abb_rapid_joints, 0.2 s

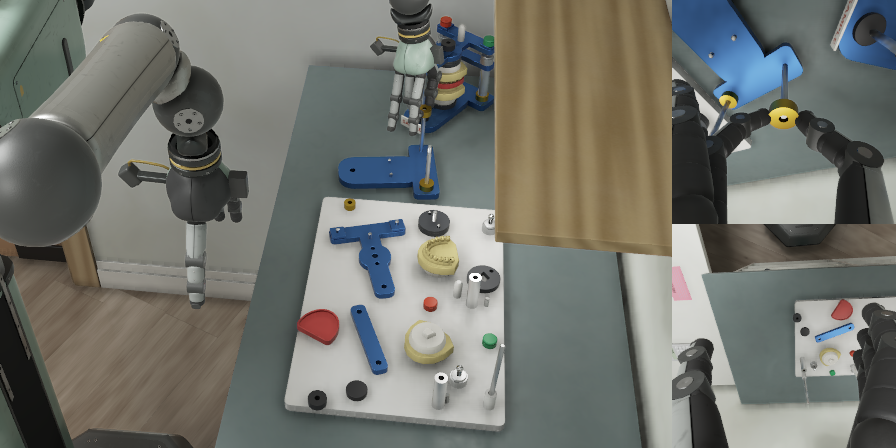R joints 131 37 -104 139 -72 30 103, 351 -134 379, 0 0 -100, 0 100 0, 126, tips 0 -75 145, 23 74 147, 0 74 147, -23 74 147. L joints 80 54 -96 52 -65 10 -30, 625 525 131, 18 -10 -98, 49 87 0, 21, tips 0 19 145, 23 -84 143, 0 -19 146, -23 -80 145. Torso joints 895. Base. Camera 585 -939 1223, -6 72 -70, 100 9 0
T_ROB_R: MoveAbsJ [131.3,36.7,-104.4,138.8,-71.9,29.7,102.7], vmax, fine, tool0;
T_ROB_R: g_MoveTo 126.1;
T_ROB_R: Set_thumb [0.0,-75.3,145.1];
T_ROB_R: Set_index [23.0,73.6,146.7];
T_ROB_R: Set_middle [0.0,73.6,146.7];
T_ROB_R: Set_ring [-23.0,73.6,146.7];
T_ROB_L: MoveAbsJ [79.9,54.2,-95.8,51.8,-64.7,10.1,-29.8], vmax, fine, tool0;
T_ROB_L: g_MoveTo 20.5;
T_ROB_L: Set_thumb [0.0,19.5,144.7];
T_ROB_L: Set_index [23.0,-83.9,143.2];
T_ROB_L: Set_middle [0.0,-18.7,146.4];
T_ROB_L: Set_ring [-23.0,-79.7,144.6];
Set_torso [895.4];
Set_base [0.0,0.0,0.0];

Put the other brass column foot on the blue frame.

T_ROB_L: MoveAbsJ [79.0,54.1,-95.7,51.6,-63.6,10.0,-29.9], vmax, fine, tool0;
T_ROB_L: g_MoveTo 5.7;
T_ROB_L: Set_thumb [0.0,7.6,140.7];
T_ROB_L: Set_index [23.0,-88.7,139.2];
T_ROB_L: Set_middle [0.0,-0.4,138.5];
T_ROB_L: Set_ring [-23.0,-79.4,144.7];
Set_base [0.0,0.1,0.0];
